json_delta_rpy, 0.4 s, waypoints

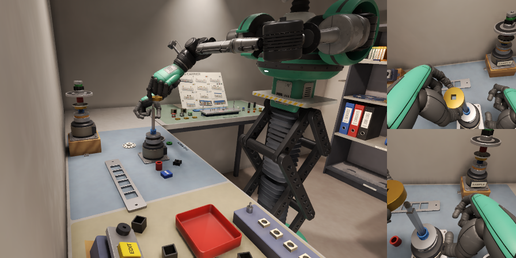R 526 -228 140, 18 54 -82, 95 -33 -1, 17, tips 17 25 106, 17 69 108, 7 44 74, -10 40 66, -22 38 60. L 515 -152 248, 13 -35 -93, -94 -34 -1, 24, tips 15 -20 124, 16 -73 125, 6 -44 63, -10 -41 57, -21 -41 52. Base. Camera 798 660 408, -46 -83 -31, -88 47 5

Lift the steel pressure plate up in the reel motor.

{"right": {"position": {"x": -15.0, "y": 30.6, "z": -1.3}, "rotation": {"roll": 1.3, "pitch": -0.3, "yaw": 0.7}, "thumb": {"thumb_x": -0.1, "thumb_y": 0.1, "thumb_z": 0.0}, "index": {"index_x": 0.8, "index_y": -0.3, "index_z": 0.0}, "middle": {"middle_x": 0.0, "middle_y": -0.7, "middle_z": -0.4}, "ring": {"ring_x": 0.0, "ring_y": -0.7, "ring_z": -0.7}, "little": {"little_x": 0.2, "little_y": 0.0, "little_z": 0.1}}, "left": {"position": {"x": -45.5, "y": 69.4, "z": -25.8}, "rotation": {"roll": 0.0, "pitch": 0.2, "yaw": 0.0}, "grip": 0.09, "thumb": {"thumb_x": 1.4, "thumb_y": -15.6, "thumb_z": -2.9}, "index": {"index_x": 1.5, "index_y": 14.5, "index_z": -3.1}, "middle": {"middle_x": 0.0, "middle_y": 0.0, "middle_z": -0.1}, "ring": {"ring_x": 0.2, "ring_y": -2.6, "ring_z": -1.6}, "little": {"little_x": 0.4, "little_y": 0.0, "little_z": -0.1}}, "base": {"forward": 0.1, "left": -0.1, "turn_left": 0.0}}
